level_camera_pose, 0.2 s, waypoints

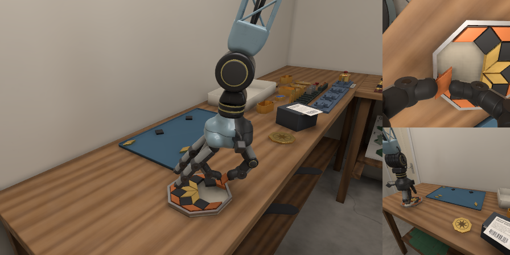R 74 396 573, -7 100 0, -99 -7 -8, 13, tips 0 -23 158, 30 113 166, 0 13 160, -30 114 166. Camera 445, -1 41 91, 100 2 0
R518599393493600500401493492013t500500500i500500500m500500500r500500500

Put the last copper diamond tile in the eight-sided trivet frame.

R518602388492600499401492489000t500501500m500497498r500500499
